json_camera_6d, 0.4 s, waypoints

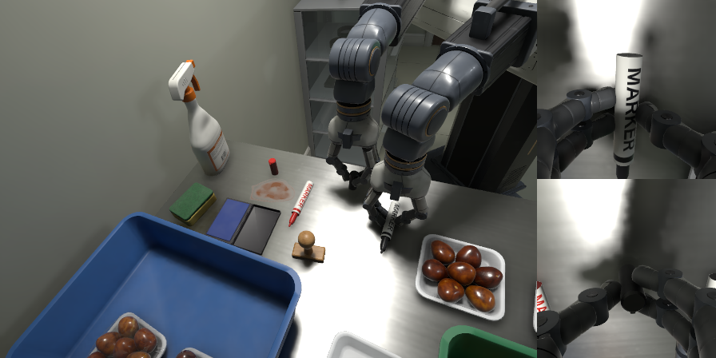R 178 -7 635, 16 76 63, 88 18 -44, 6, tips 0 -11 144, 12 13 146, -12 12 146. L 242 77 586, 16 69 70, 88 23 -42, 12, tips 0 14 143, 12 -14 145, -12 -14 145. Camera 545, -18 -65 -74
{"right": {"position": [0.178, -0.007, 0.635], "rotation": [0.445, -0.625, 0.641, 0.881, 0.179, -0.438], "gripper": 0.006, "thumb": [0.000, -0.011, 0.144], "index": [0.012, 0.013, 0.146], "middle": [-0.012, 0.012, 0.146]}, "left": {"position": [0.242, 0.077, 0.586], "rotation": [0.450, -0.686, 0.571, 0.878, 0.225, -0.422], "gripper": 0.012, "thumb": [0.000, 0.014, 0.143], "index": [0.012, -0.014, 0.145], "middle": [-0.012, -0.014, 0.145]}}

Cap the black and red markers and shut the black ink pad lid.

{"right": {"position": [0.095, -0.094, 0.608], "rotation": [0.581, -0.578, 0.573, 0.758, 0.127, -0.640], "gripper": 0.000, "thumb": [0.000, 0.010, 0.134], "index": [0.012, -0.005, 0.138], "middle": [-0.012, -0.004, 0.139]}, "left": {"position": [0.180, 0.044, 0.590], "rotation": [0.590, -0.300, 0.750, 0.806, 0.268, -0.527], "gripper": 0.000, "thumb": [0.000, -0.003, 0.135], "index": [0.012, 0.001, 0.139], "middle": [-0.012, 0.001, 0.139]}}
